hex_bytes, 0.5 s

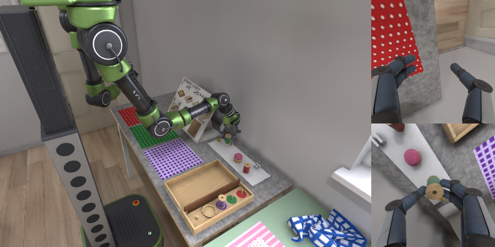R 239 707 930, 0 100 0, -100 0 0, 23, tips 0 -20 144, 12 21 146, -12 20 146. L -405 700 1508, -11 93 36, -27 -38 88, 69, tips 0 44 146, 12 -43 146, -12 -43 146. Base. Camera 837, 0 56 83, 100 0 0

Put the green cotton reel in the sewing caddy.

D7387A6F38037E3BFAEE68008008008008008008008008008037FD7FA800800800729800800800800800800800800800800800800
